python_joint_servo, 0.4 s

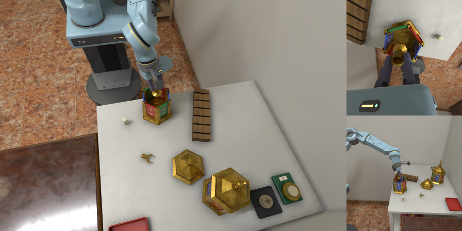R joints -53 54 -56 87 -106 -66 -21, 630 232 173, 19 9 -98, 38 -92 -1, 25. Torso joints 515. Camera 1030 180 707, -45 15 -88, 24 97 5
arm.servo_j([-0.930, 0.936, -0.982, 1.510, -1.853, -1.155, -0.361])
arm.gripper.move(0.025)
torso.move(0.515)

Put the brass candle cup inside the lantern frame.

arm.servo_j([-0.927, 0.948, -0.977, 1.517, -1.845, -1.132, -0.392])
arm.gripper.move(0.000)
